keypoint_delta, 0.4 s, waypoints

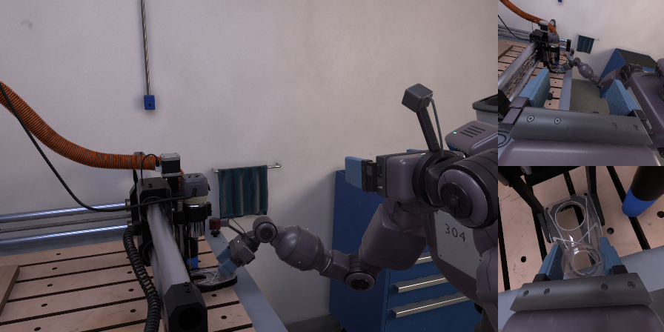R -84 609 1135, -76 64 -12, -16 0 99, 58. L 197 143 559, -28 10 95, 96 -4 29, 94. Camera 685, 0 24 97, 100 1 0

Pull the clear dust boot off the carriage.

R506471501497498508499498488 L500499500501501500501501500
